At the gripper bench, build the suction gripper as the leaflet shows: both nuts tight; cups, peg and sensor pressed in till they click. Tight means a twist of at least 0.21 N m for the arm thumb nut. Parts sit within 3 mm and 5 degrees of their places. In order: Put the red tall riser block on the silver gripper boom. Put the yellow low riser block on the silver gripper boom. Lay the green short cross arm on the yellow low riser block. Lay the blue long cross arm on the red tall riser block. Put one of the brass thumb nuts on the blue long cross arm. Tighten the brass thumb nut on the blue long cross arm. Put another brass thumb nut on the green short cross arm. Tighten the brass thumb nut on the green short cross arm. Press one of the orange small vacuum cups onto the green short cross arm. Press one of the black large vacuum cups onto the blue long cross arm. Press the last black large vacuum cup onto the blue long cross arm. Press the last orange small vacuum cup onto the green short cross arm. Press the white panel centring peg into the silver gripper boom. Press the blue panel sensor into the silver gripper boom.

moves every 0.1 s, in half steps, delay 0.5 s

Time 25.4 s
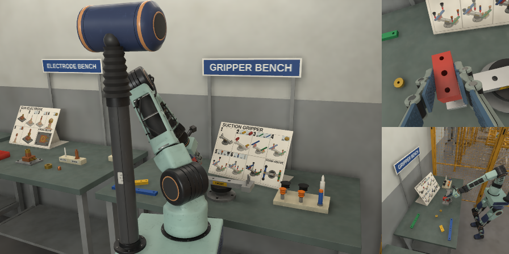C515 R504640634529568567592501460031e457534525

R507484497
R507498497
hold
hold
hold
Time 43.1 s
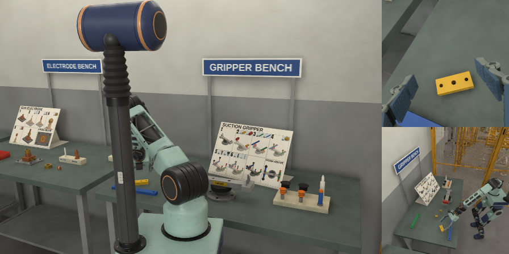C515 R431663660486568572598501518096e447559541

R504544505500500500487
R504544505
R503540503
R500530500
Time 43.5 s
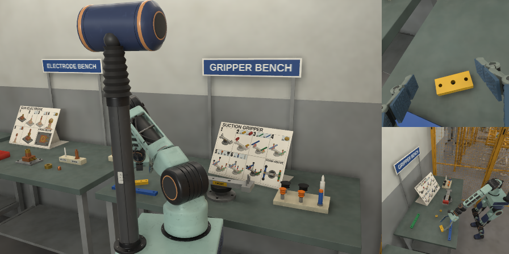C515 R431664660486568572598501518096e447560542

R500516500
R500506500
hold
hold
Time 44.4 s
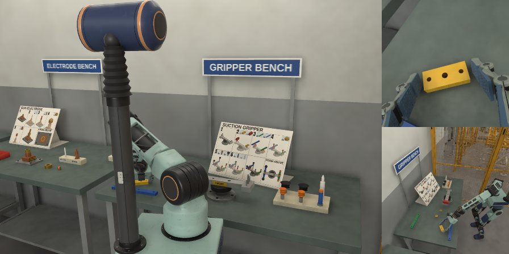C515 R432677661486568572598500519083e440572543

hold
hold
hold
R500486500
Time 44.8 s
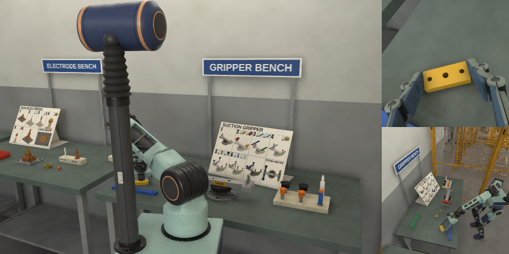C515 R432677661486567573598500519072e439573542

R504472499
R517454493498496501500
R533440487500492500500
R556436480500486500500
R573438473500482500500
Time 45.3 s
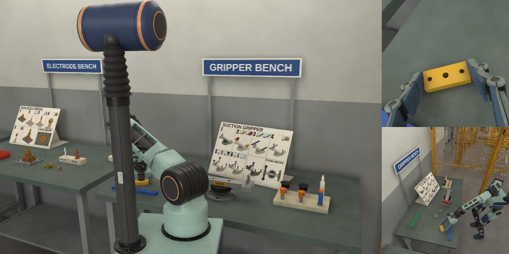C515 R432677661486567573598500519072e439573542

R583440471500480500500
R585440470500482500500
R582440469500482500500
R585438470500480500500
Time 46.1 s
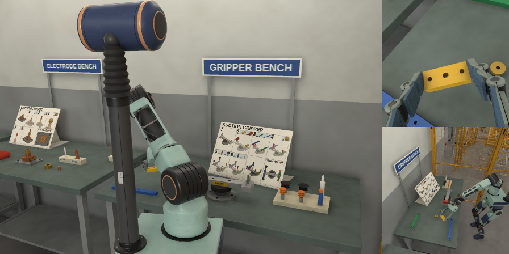C515 R453655653475567570594500534072e455549539

R585446470500482500500e547482494
R587450469500482500500e549488500
R589460471500480500500
R593472469500480500500
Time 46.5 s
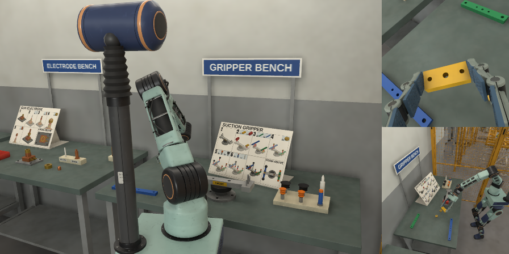C515 R471642646465567565588499548072e469538537

R593486469500480500500
R595494468500480500500
R596506466502482499500
R598516465502482499500e563536533
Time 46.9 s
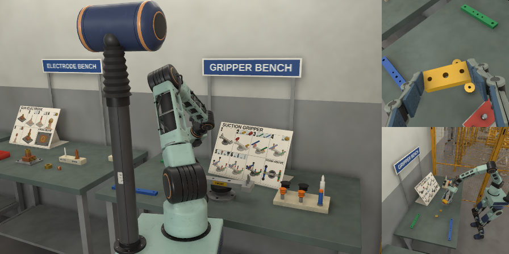C515 R489630639456567560580500559072e480533535

R598520465500482500500e566544536
R600524464500480500500e573546531
R600524464502482499500e579548524
R600522464502482499500e581552519
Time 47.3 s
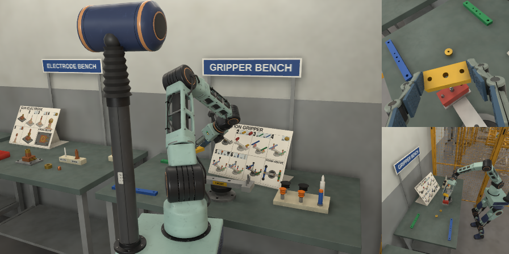C515 R510626631448568552570500571072e493535539

R598522465500482500500
R596522466499482498500
R583520471502484499500
R568514477502488499500
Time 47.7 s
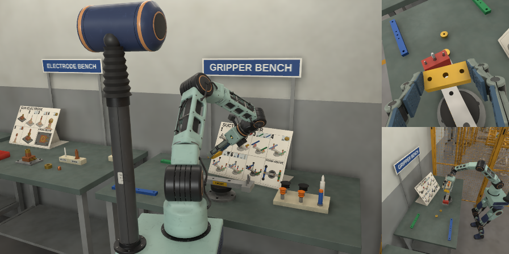C515 R531630623440568544559500581072e508544545

R547510483502494499500
R526506490502496499500
R511508496
R504512500
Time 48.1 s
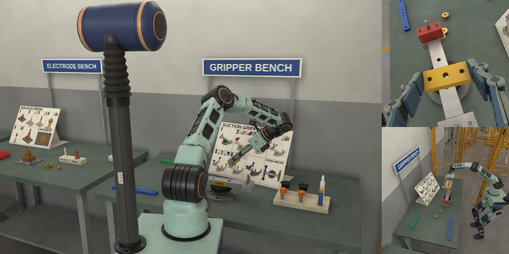C515 R550635615435568535549501587072e526556548

R500514500
R500512500
R500508500
hold
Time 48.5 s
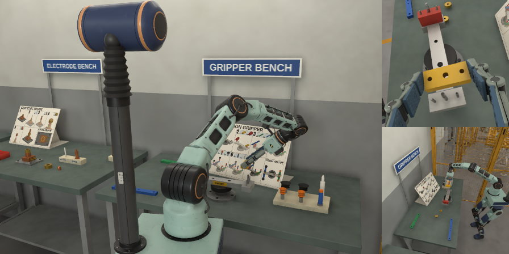C515 R563638610433567531541500591072e537563547

hold
hold
R500502496
R500506489497500499500
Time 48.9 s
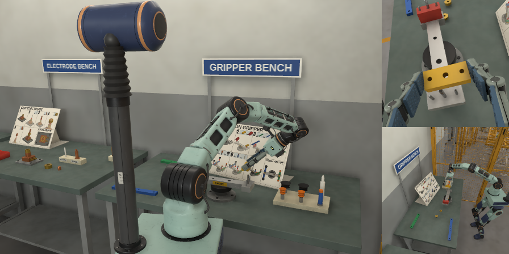C515 R564640610433567530541500591072e538565548

R503510481496500500500
R504514479e495504504
R503512481497500499500
R501510487
R501512493
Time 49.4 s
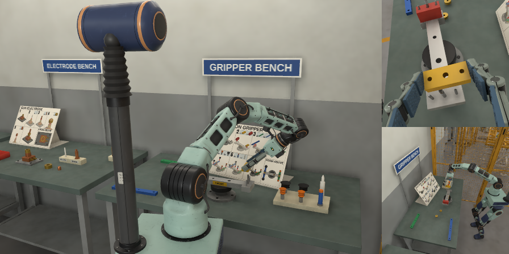C515 R564641610433567530541500591072e538565548

R501520497498500501500
R500522500
R500522500
R502514499
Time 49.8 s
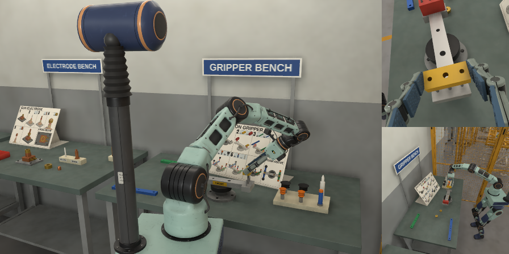C515 R565643606433568529541501591072e537565548

hold
hold
R502504499
R502508499
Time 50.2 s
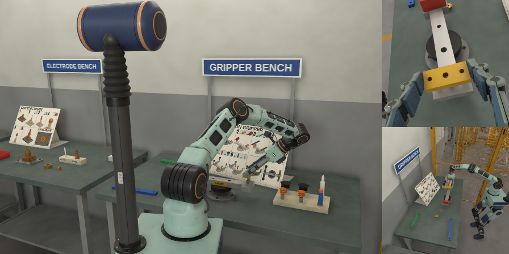C515 R564646605433568528541502591072e537567549

R502508499
R502508499
hold
hold
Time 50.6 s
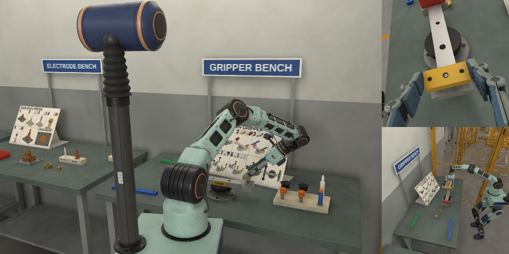C515 R564649605433568528541502591072e538567549

R502504499
R502500499
R502496499
R502492499
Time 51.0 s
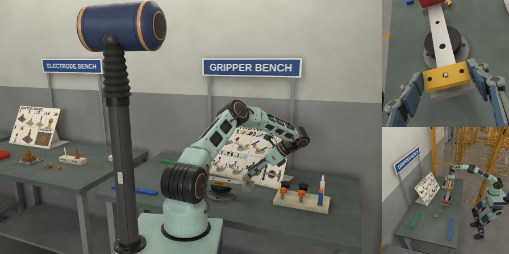C515 R564650605433568528541502591072e538568549

hold
R502498499
R502502499
R502504499
hold
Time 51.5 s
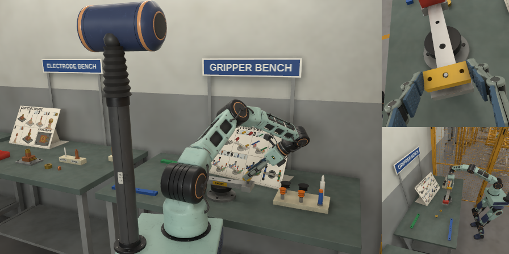C515 R564649605433568528541503591072e538568549

hold
hold
R502502499
R502506499
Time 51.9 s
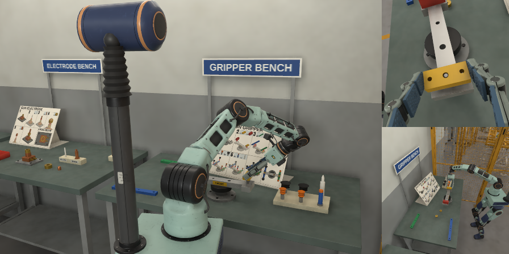C515 R564649605433568528541502591072e538567549

R502508499
R502510499
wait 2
R502506499
R502500499
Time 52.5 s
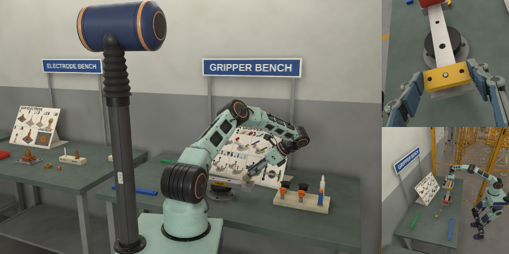C515 R564650605433568528541502591072e538568549

R502496499
R502492499
R502494499
R502500499
hold
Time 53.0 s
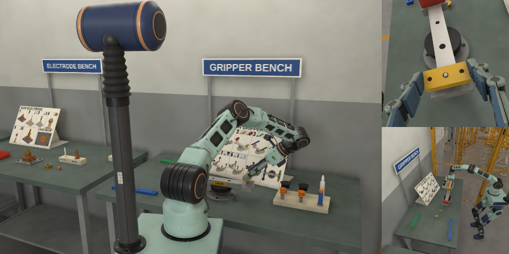C515 R564650605432568529541502591072e538568549

R502504499
hold
hold
hold
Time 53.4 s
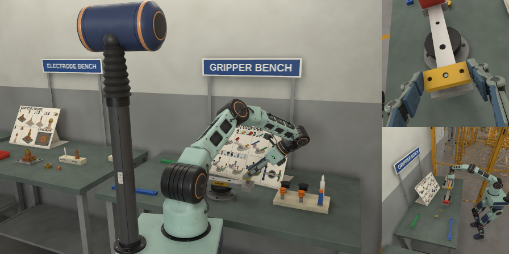C515 R564649605433569528541502591072e538567549

R502502499
R502506499
R502506499
R502508499
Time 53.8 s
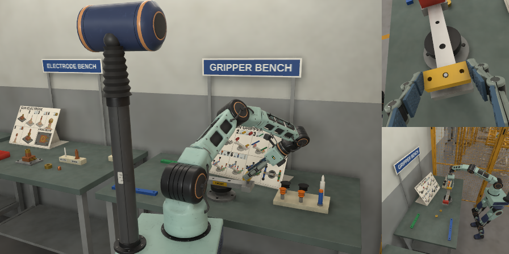C515 R564650605433568528541502591072e538568549

R502510499
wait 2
R502504499
R502500499
R502496499
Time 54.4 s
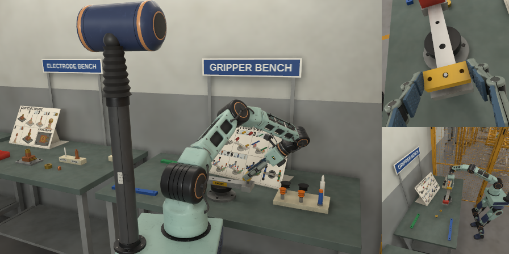C515 R564650605432568529541502591072e538568549

R502492499
R502494499
R502500499
hold
R502504499
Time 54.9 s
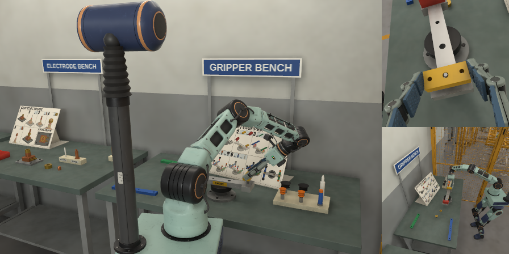C515 R564650605433568528541502591072e538568549

hold
hold
hold
hold
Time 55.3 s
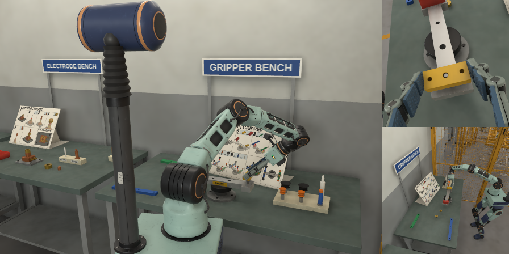C515 R564649605433569528541502591072e538567549

hold
hold
R501496502
R501494502
hold
R500502500
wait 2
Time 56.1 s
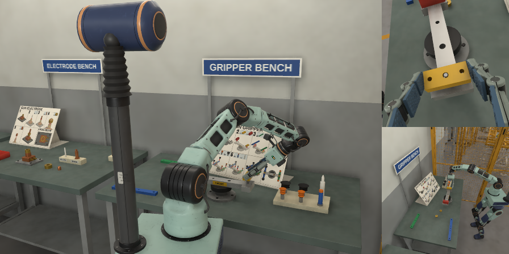C515 R564650605433568528541503591072e538567549

hold
hold
hold
hold
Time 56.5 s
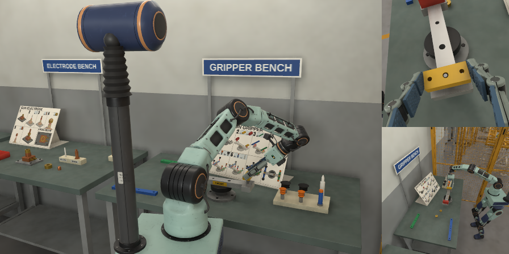C515 R565649605433569528541502591072e538567549

R500496500
hold
hold
R500502500
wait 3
R500504500
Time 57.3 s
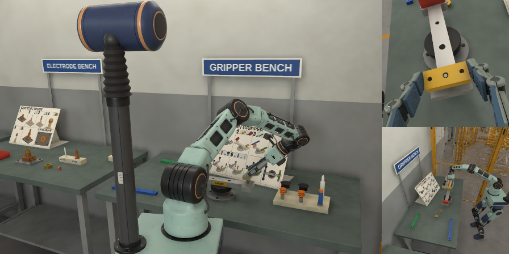C515 R565649605433569528541502591072e538567549

R500506500
R500506500
R500506500
R500508500
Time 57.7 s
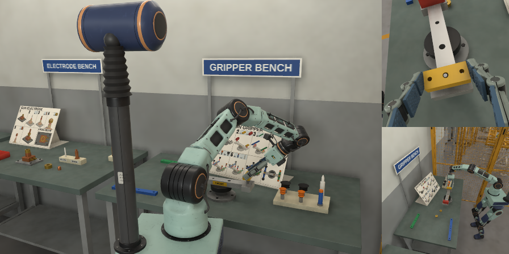C515 R565649605433569528541502591072e538567549

hold
hold
R500502500
R500498500
R500494500e493500503
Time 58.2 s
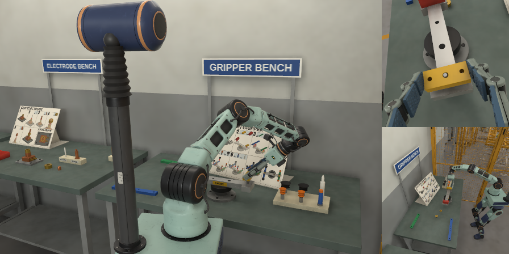C515 R565650605433568528541502591072e538568549

R500490500
hold
R499500498
R499504498
R500504500
hold
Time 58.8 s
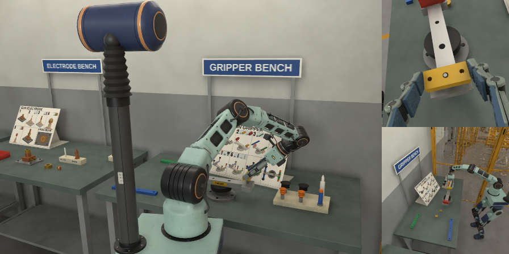C515 R565649605433569528541502591072e538567549

hold
hold
R500498500
R498496501
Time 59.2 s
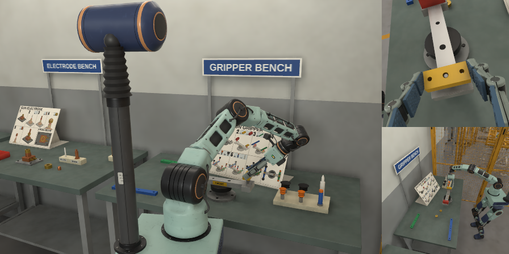C515 R564649605433569528541502591072e537567549

R498498501
R500504500
hold
hold
hold
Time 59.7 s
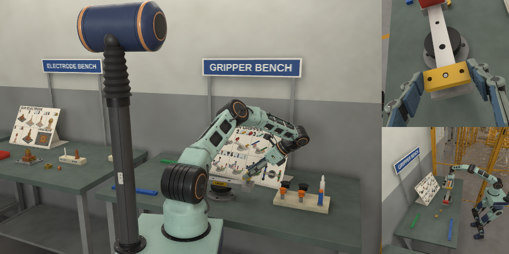C515 R564649605433569528541502591072e537568549

R500496500
hold
R500496500
R502496499
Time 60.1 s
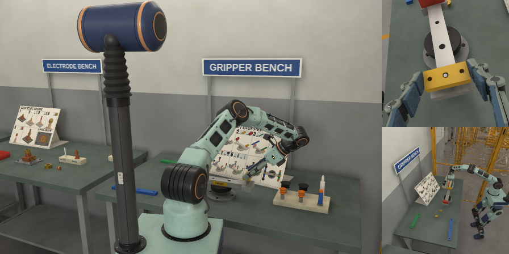C515 R564650605433569528541502591072e537568549

R502498499
R500504500
hold
hold
hold
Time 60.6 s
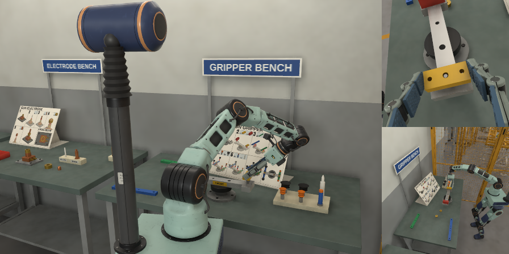C515 R564649605433569528541502591072e537567549

hold
hold
R499500498
hold
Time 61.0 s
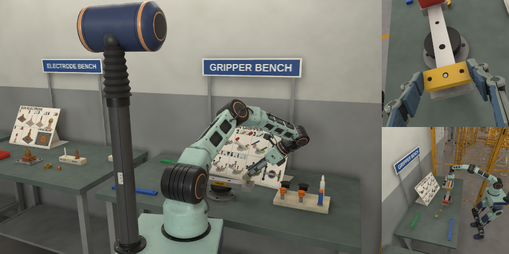C515 R564649605433569528541502591072e537568549

R500500500
R500502500
R500504500
R500504500
R500504500
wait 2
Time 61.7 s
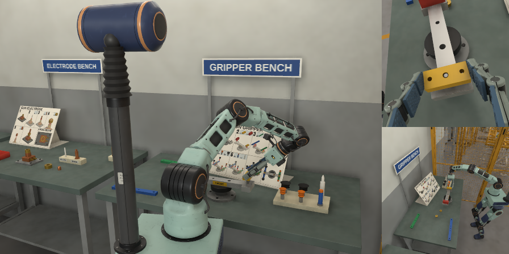C515 R564649605433569528541502591072e537567549

R500500500
hold
hold
R500506500
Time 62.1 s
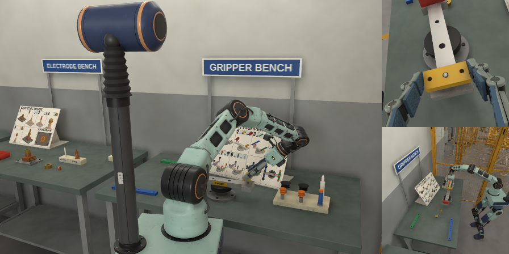C515 R564650605433569528541502591072e538568549

R500512500
R500522500
R502528499
R500524500
R500514500
R500506500
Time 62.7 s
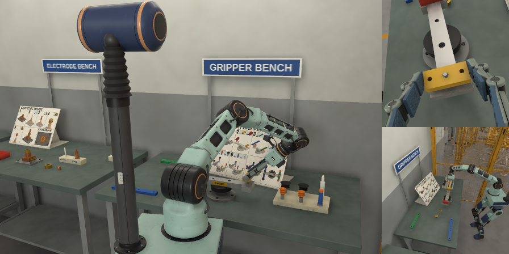C515 R564651605433569528541502591072e538568549

hold
hold
R500504500500500500517
hold
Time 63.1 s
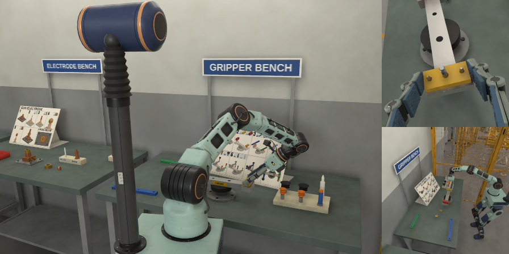C515 R564657605433568528541503591072e539571550

hold
R500498500501500497500
hold
hold
hold
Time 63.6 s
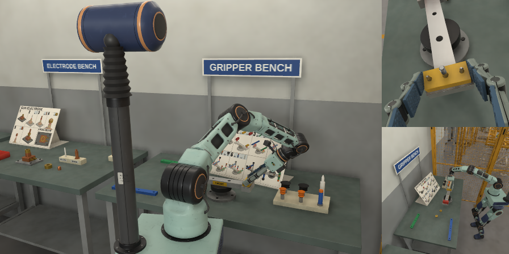C515 R564657605432568528541503591074e539572550

hold
R507482497
R513462495500500500465
R513436495
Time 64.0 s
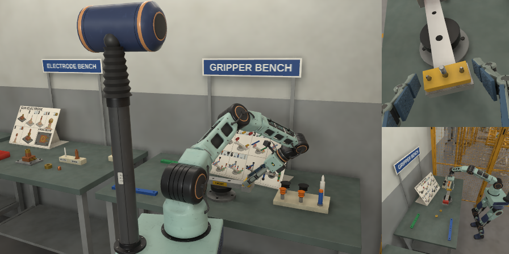C515 R564657605433569528541502591089e539571550

R506418500e492466490
R494416511e482464492
R478434520499500498500e475466497
R465468527
R460500533500502500500
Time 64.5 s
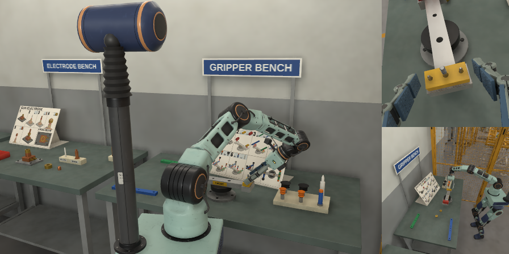C515 R566653604433569528541502591088e539569549

R458534536500502500500
R460550535
R469544525
R482528514
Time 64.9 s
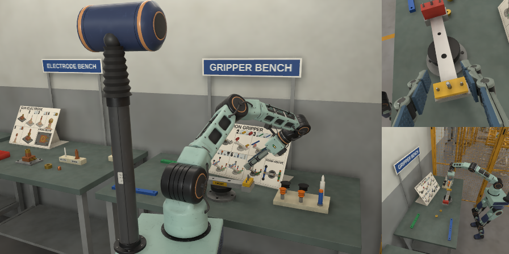C515 R565636606434570528541502591054e536562547

R492512507
hold
R500500500
hold
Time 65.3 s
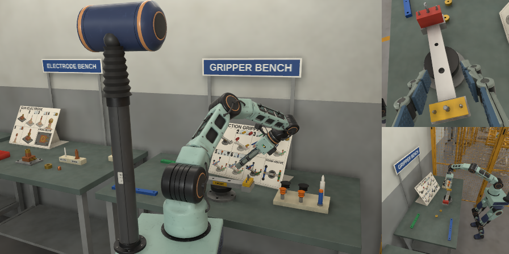C515 R556641614435570529542502591054e530562550

B501501500
B504503500
B510507500
B517513500
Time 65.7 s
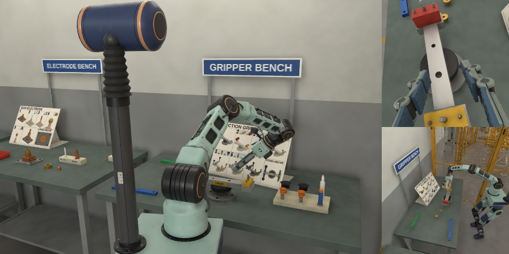C515 R553645616435570529542502591054e529564552

B524519500
B530523500
B535526500
B539530500
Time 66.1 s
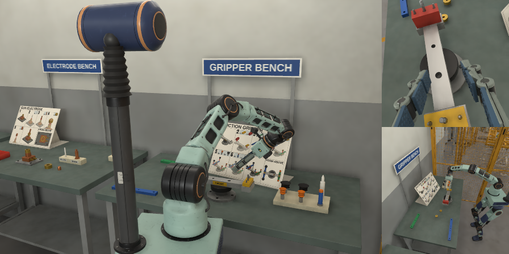C515 R553645616435570529542502591054e529563552

B543533500
B545535500
B546535500
B547536500
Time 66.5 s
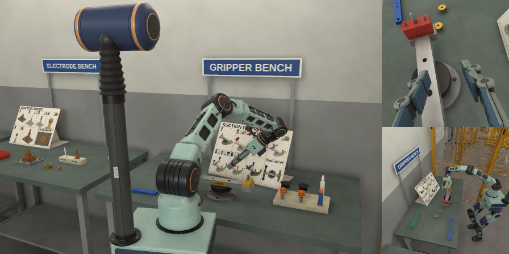C515 R547645628435570529542501591054e523563563

B547535501
B544533501
B540531500
B536528500
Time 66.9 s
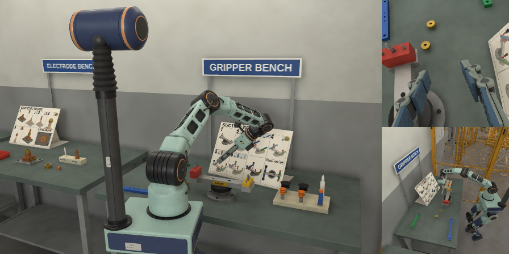C515 R537645649435570529542502591054e513563584

B532525500
B526520500
B520515500
B513510500
